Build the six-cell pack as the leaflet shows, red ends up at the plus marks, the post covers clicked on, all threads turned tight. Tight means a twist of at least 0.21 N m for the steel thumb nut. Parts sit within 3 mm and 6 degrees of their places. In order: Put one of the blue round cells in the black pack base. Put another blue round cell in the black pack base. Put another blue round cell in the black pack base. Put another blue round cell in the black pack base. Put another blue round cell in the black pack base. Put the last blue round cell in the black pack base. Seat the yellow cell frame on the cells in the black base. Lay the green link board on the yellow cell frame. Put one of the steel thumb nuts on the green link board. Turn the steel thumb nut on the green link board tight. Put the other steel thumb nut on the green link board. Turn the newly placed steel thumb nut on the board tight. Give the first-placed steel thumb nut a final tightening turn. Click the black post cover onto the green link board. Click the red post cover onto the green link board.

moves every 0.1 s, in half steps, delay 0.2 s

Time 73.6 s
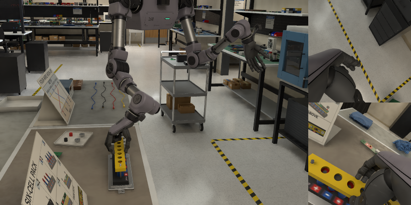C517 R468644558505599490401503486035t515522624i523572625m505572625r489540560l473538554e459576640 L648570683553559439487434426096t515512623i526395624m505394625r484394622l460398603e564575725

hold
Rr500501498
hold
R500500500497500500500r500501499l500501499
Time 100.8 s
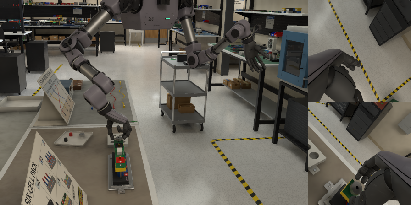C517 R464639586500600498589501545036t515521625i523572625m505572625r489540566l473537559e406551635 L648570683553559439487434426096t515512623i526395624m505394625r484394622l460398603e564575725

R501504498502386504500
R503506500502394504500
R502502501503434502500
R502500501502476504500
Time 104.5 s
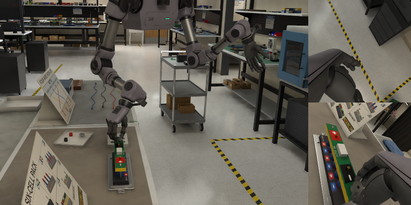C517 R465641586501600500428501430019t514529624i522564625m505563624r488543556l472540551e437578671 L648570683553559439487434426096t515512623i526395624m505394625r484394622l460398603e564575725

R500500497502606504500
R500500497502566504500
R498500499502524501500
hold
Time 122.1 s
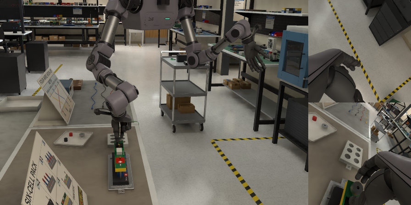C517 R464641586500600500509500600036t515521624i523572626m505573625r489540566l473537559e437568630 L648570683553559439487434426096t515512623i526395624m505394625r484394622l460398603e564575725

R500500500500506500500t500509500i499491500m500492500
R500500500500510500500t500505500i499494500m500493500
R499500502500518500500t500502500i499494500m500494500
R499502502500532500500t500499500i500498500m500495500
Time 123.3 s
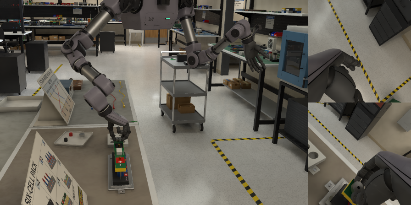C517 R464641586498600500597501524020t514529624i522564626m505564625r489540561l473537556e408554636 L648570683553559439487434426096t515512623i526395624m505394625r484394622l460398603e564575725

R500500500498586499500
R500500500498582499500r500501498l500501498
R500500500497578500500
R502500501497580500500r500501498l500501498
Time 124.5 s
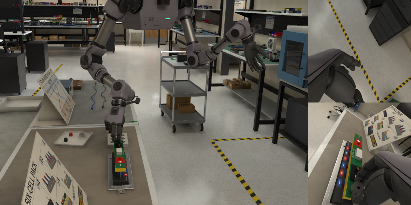C517 R465641586501600500472501404020t515529624i522564626m505564625r488543555l472539551e421572674 L648570683553558439487434426096t515512623i526395624m505394625r484394622l460398603e564575725

R502500501500612503500
R503500500500614503500
R501498498502614501500
R500498500503604502500
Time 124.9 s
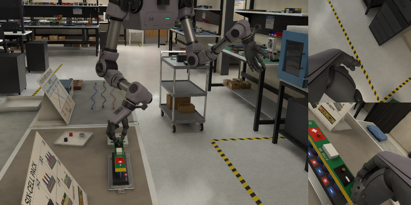C517 R465641586501600499410501457019t514529624i522563626m505564625r488543555l472539551e442579668 L648570683553558439487434426096t515512623i526395624m505394625r484394622l460398603e564575725

R500498500503566502500
R503498500502524501500
Rt503515496i499491497m500493497l500501500
R500498500502500501500t503512497i499492497m500494497
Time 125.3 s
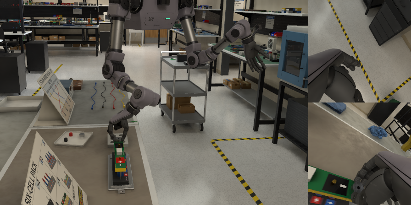C517 R465641586500600500401500515020t514529624i522563626m505564625r488543555l472539551e452579653 L648570683553558439487434426096t515512623i526395624m505394625r484394622l460398603e564575725

Rt502509498i499494498m500496498
R500498500500498500500t500503499i500498499m500499499
R500498500500494500500t499500500i500500501m500500501l500499500
R502496501500486500500m500501500
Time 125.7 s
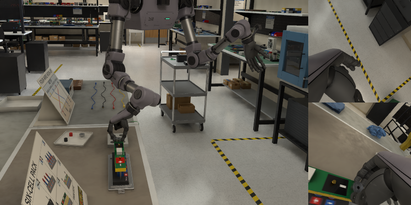C517 R465641586500600500401500516020t515529624i522564626m505564625r488543555l472540551e453579653 L648570683553559439487434426096t515512623i526395624m505394625r484394622l460398603e564575725

R502492501500472500500t500499500i500501500
R502494501500438500500m500501499
R500496500500406500500t500497500i500503499m500503500
R499498502500392500500t500494500i501508499m500506500r500499503l500499502
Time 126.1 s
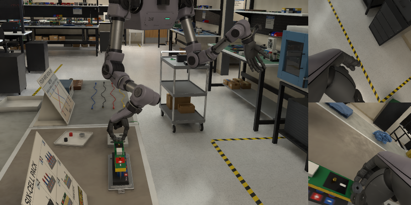C517 R465640586500600500400500498024t514527625i522566626m505566626r488543555l472539551e451580655 L648570682553559439487434426096t515512623i526395624m505394625r484394622l460398603e564575725

R500498500498388499500m500506500r500499505l500499504
R499500502498386499500i500504500r500499506l501498505
R499500502498386499500r500499506l500499505
R499500502500386497500r500499505l500500504
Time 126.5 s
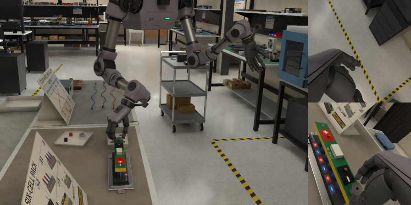C517 R465640586499600501432500426036t514522625i523573625m505572625r488542559l473538554e439579669 L648570683553559439487434426096t515512623i526395624m505394625r484394622l460398603e564575725

R499498502500388497500r500499504l500500503
R499498502500386497500r500499502l500500502
R500498500500390497500
R498498499500398497500
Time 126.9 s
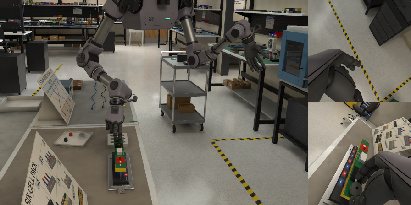C517 R465640586499600500511500401037t514521624i523573626m505573625r489540565l473538559e417569673 L648570683553559439487434426096t515512623i526395624m505394625r484394622l460398603e564575725

R498498499501408498500
R500498500502416497500
R498498499502420497500
R497498498501420498500
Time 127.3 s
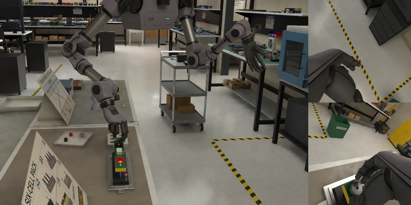C517 R465640586499600500575501434037t514521624i523573626m505573625r489540566l473538559e402557660 L648570683553559439487434426096t515512623i526395624m505394625r484394622l460398603e564575725

R500498497503416500500
R501498498503410500500
R501496498503404500500
R501496498503396500500
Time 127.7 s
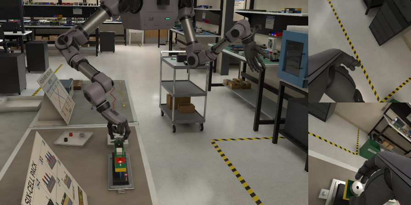C517 R464640586499600499599501490037t514521624i523573626m505573625r489540566l473538559e399548643 L648570683553559439487434426096t515512623i526395624m505394625r484394622l460398603e564575725

R501498498503388500500
R501500498503386500500
R500502500504388501500
R501506498503388502500
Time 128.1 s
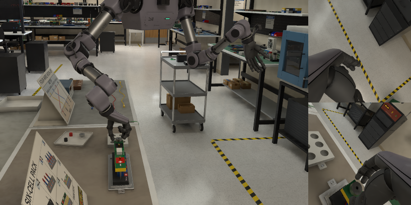C517 R464640586500600498577501564037t514521624i523573626m505573625r489540566l473538559e412555634 L648570683553559439487434426096t515512623i526395624m505394625r484394622l460398603e564575725

R503506500503396502500
R503502502502438504500
hold
R498500499500496503500
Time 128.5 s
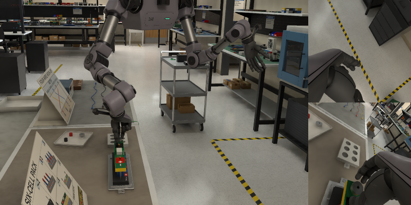C517 R465641586501600500511500599037t514521624i523573626m505573625r489540566l473538559e435567630 L649570683553558439487434426096t515512623i526395624m505394625r484394622l460398603e564575725

hold
hold
R500500500500504500500t501503500i500497500m500498500
R500500500500506500500t501506500i499493500m500494500
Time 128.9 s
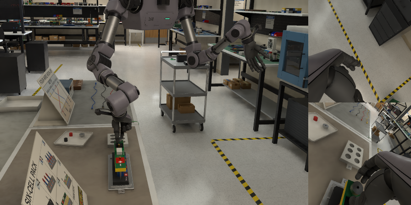C517 R465641586500600500508500600037t514521624i523573626m505573625r489540566l473538559e438568631 L648570683553559439487434426096t515512623i526395624m505394625r484394622l460398603e564575725

R500500500500508500500t500509500i499490500m500491500
R500500500500510500500t500510500i499494500
R499498502500518500500t500504500i499494500m500495500
R500500500500532500500t501503499i500496499m500499499
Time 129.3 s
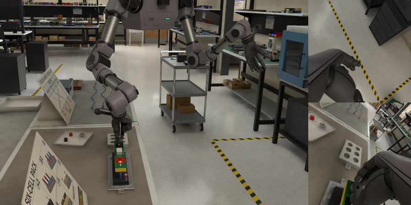C517 R465641586500600500512500599023t515527625i522565626m505566625r489540566l473538559e437568631 L648570683553559439487434426096t515512623i526395624m505394625r484394622l460398603e564575725

R499502502500564500500t501509497i499493498m500496498r500500498l500500499
R500500500498594499500t502516495i499491497m500493497r500500497l500500497
R498500499498610499500t502518494i499490496m500493497r500500497
R500500500500614497500t503517495i499490497r500500497
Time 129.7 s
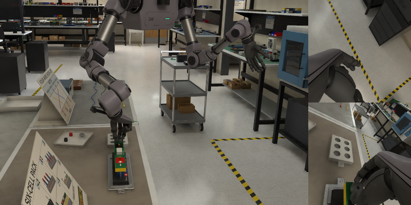C517 R465641586499600500547501588021t514528624i522564626m505564625r489540565l473538559e430565631 L649570683553559439487434426096t515512623i526395624m505394625r484394622l460398603e564575725

R500498500500612497500t503516495m500493497r500500497l500500498
R499498502498608499500r500500497l500500498
R499500502498598499500r500500497l500500498
R499500502498590499500r500501497l500501498
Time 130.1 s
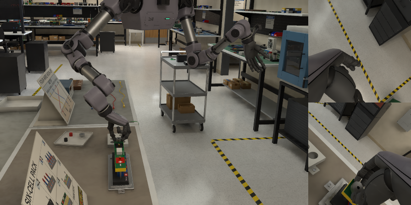C517 R465641586499600500597501524020t515529624i522564626m505564625r489540561l473538556e408554636 L648570683553559439487434426096t515512623i526395624m505394625r484394622l460398603e564575725

R500500500498584499500
R500500500498582499500r500501498l500501498
R502500501498580499500
R502500501497580500500
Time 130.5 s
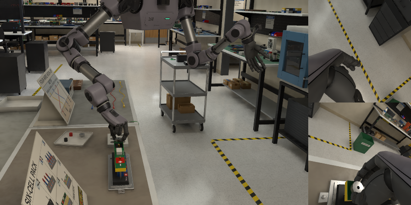C517 R465641586499600501591501458020t515530624i522564626m505564625r488541557l473539553e399551647 L648570683553559439487434426096t515512623i526395624m505394625r484394622l460398603e564575725

R502500501496586502500r500502499l500501499
R502500501496592502500
R502500501497598500500
R503500500499606502500
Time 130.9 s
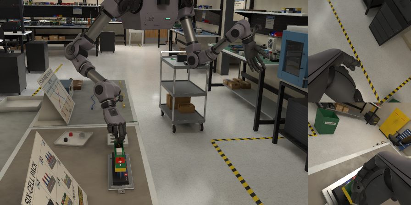C517 R465641586500600501549501413020t514530624i522564626m505564625r488542556l472539552e404560664 L648570683553558439487434426096t515512623i526395624m505394625r484394622l460398603e564575725

R501500498499610502500
R501500498499612502500
R501500498500614503500
R501500498500610503500
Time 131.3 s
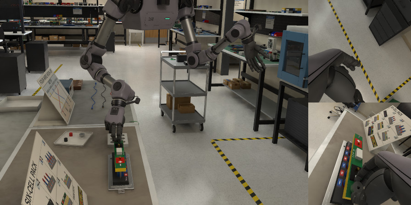C517 R465641586501600500472501404020t515529624i522564626m505564625r488543556l472540551e421572674 L648570683553559439487434426096t515512623i526395624m505394625r484394622l460398603e564575725

R502500501500614503500
R502500501502614504500
R501500498502612504500
R500498500503604502500
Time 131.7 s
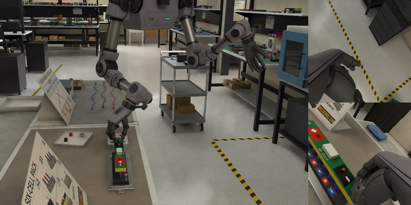C517 R465641586501600499410501457020t515529624i522564626m505564625r488543556l472540551e442579667 L648570683553558439487434426096t515512623i526395624m505394625r484394622l460398603e564575725

R500498500502564501500
R502498501502522501500
R502498501
Rt502511497i499492497m500496499l500501499
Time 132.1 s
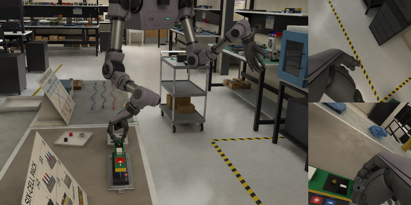C517 R465641586500600499401500515020t514529624i522564626m505564625r488543556l472540551e452579653 L648570683553559439487434426096t515512623i526395624m505394625r484394622l460398603e564575725

Rt502508498i500494498m500497499
R500498500502498501500t501503500i500498500m500499500l500499500
R500498500500494500500t499500500i500500501m500500499l500499501
R500496500500486500500t499500500i500501500m500501500
R500494500500472500500t500499499
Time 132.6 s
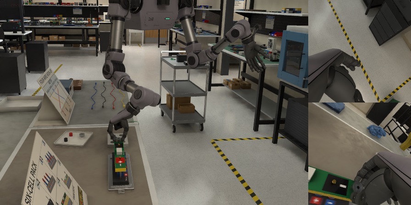C517 R465641586500600500401500515021t515528624i522565626m505564625r488543556l472540551e453579653 L648570683553559439487434426096t515512623i526395624m505394625r484394622l460398603e564575725

R503494500500440500500i500501499m500501500
R502496501500408500500t500497500i500503500m500503500
R500498503500394500500t500494501i501508500m500507500r500499503l500499502
R499498502498390499500i501506500m500506500r500497506l500499504
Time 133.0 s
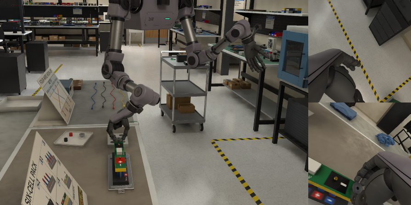C517 R465640585500600500400500490024t515527624i522566626m505566625r488543556l472540552e450580658 L648570682553559439487434426096t515512623i526395624m505394625r484394622l460398603e564575725

R499498502498390499500m500503500r500497507l500498505
R499500502498390499500r500499506l500499505
R499500502500390497500r500500504
R499498502500390497500r500500503l500500502
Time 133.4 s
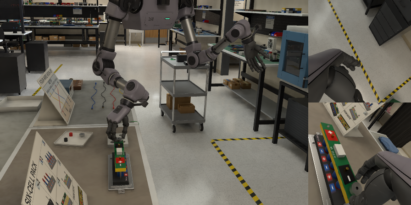C517 R465640586499600501438500421036t515522625i523573626m505572625r489540561l473538555e435578672 L648570683553559439487434426096t515512623i526395624m505394625r484394622l460398603e564575725

R500498500500390497500
R500498500500392497500l500500501
R498498499500400497500
R498498499501406496500
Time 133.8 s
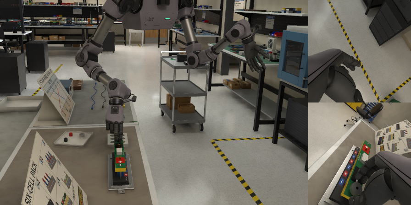C517 R465640586498600500516501401036t515521625i523573626m505572625r489540566l473538559e413567671 L648570683553559439487434426096t515512623i526395624m505394625r484394622l460398603e564575725

R498498499502412497500
R497498498501418498500
R498500499501420498500
R498498499503418500500
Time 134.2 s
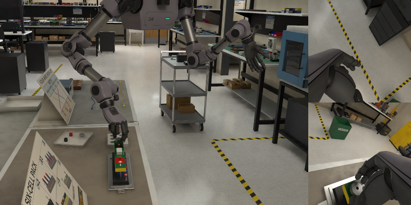C517 R465640586499600500577501436036t515521625i523573626m505572625r489540566l473538559e400555657 L648570683553559439487434426096t515512623i526395624m505394625r484394622l460398603e564575725

R501496498503418500500
R501496498503412500500
R501496498503402500500
R501496498504392498500
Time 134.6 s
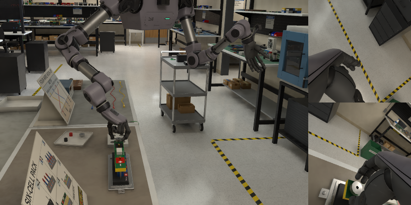C517 R464640586499600499600501492036t515521625i523573626m505572625r489540566l473538559e400548641 L648570682553559439487434426096t515512623i526395624m505394625r484394622l460398603e564575725

R501500498503390500500
R503504500503390500500
R501506498503390502500
R501506498503402502500
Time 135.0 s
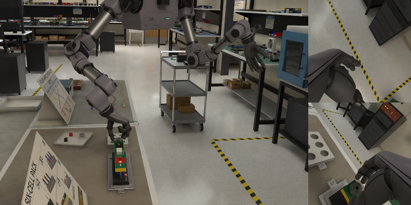C517 R464640586500600499577501564036t515521625i523573626m505572625r489540566l473538559e415557633 L648570683553559439487434426096t515512623i526395624m505394625r484394622l460398603e564575725

R502502501503446502500
hold
R498498499500498503500
R503500500
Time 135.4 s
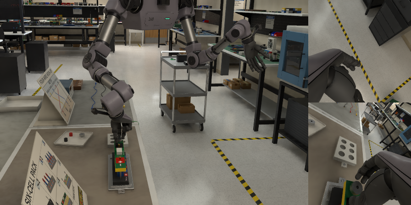C517 R465641586501600500523500597036t515521625i523573626m505572625r489540566l473538559e434566630 L649570683553558439487434426096t515512623i526395624m505394625r484394622l460398603e564575725

hold
Rt500504499i500496499m500498500
R498500499500502500500t500507499i499493499m500494500
R500500500500506500500t500510500i499490500m500491500
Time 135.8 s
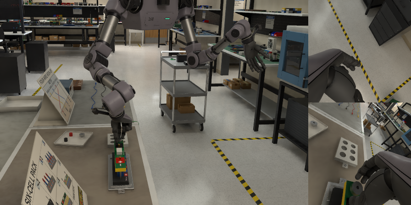C517 R465641586500600500522500597036t515521625i523573626m505572625r489540566l473538559e435566630 L648570683553559439487434426096t515512623i526395624m505394625r484394622l460398603e564575725

R499500502500508500500t500506500i499494500
R500500500500510500500t501503499i500499499m500499499
R500500500500520500500t501510497i500497498m500498498r500500497l500500498
R500500500500538500500t502516495i500494498m500495497
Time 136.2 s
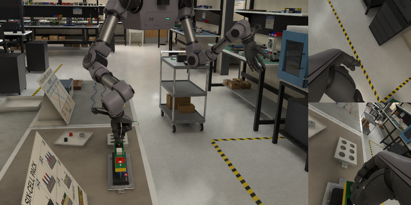C517 R465641586500600500526500597022t515528625i522565626m505565625r489540566l473538559e433566630 L648570683553559439487434426096t515512623i526395624m505394625r484394622l460398603e564575725

R497500500500568500500t502515496r500500497l500500497
R499500502498596499500t503515496i499492499m500494499r500500497
R499500504498606499500i499492498l500500498
R499500504500608500500i499491498m500494498r500500497l500500498
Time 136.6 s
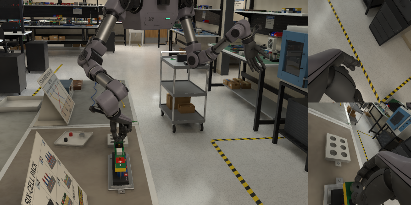C517 R465641586499600500554500584020t514530624i522565625m505564624r489540563l473538557e425563631 L649570683553559439487434426096t515512623i526395624m505394625r484394622l460398603e564575725

R500500503501610498500r500501497l500500498
R498502503498608499500i499492498l500501498
R498502503498596499500r500501497l500501498
R500502503498586499500
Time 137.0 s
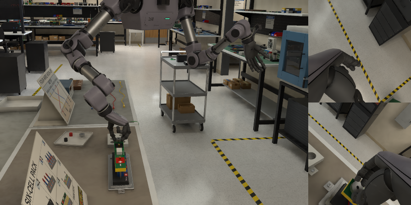C517 R465641586498600501598501519019t514530624i522565625m505563624r489540559l473538555e406552637 L648570683553559439487434426096t515512623i526395624m505394625r484394622l460398603e564575725

R500502503498580499500r500501498l500501498
R502502504497580498500
R503502502497580500500
R503502502497584500500
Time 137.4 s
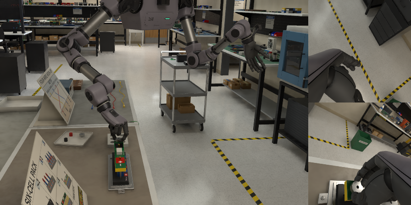C517 R464641586499600501589501454019t514530624i522565625m505563624r488542556l473539552e399552651 L648570683553559439487434426096t515512623i526395624m505394625r484394622l460398603e564575725

R503502502497592500500
R502502501497598500500
R503502500499604502500
R503502500499610502500
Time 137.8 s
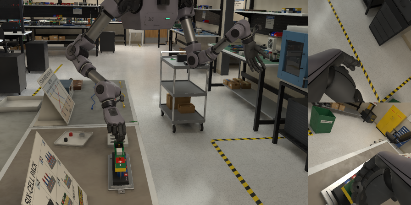C517 R465641586500600501545501410019t514530624i522565625m505563624r488542556l472539551e407562667 L648570683553559439487434426096t515512623i526395624m505394625r484394622l460398603e564575725

R503500500499608502500
R501500498499606502500t504515496r500501500l500501499
R502502497500610503500
R502500497500608503500
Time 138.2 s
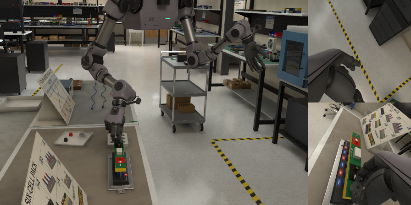C517 R465641586501600500468501405019t514530624i522565625m505563624r488542556l472539551e425574674 L648570683553559439487434426096t515512623i526395624m505394625r484394622l460398603e564575725

R502500497500608503500
R501500498500608503500
R501500498500610503500
R500500497502586501500
